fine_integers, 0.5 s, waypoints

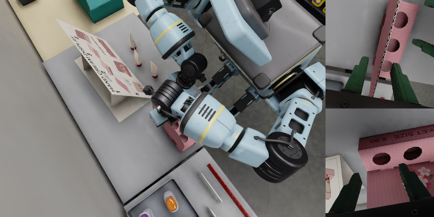R 426 -13 117, 43 2 -90, -7 100 -1, 60. L 495 60 185, 2 1 -100, -100 -1 -2, 36. Base. Camera 612 247 920, -16 -30 -94, -84 54 -3
42637,-1348,11740,-910,26959,78,6015,49539,5980,18547,-22230,21937,-147,3601,0,0,0

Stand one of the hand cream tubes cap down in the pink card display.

38752,-13522,13903,-2190,28365,222,6570,47389,17280,22694,-22282,21980,-29,3601,-6,-4,0
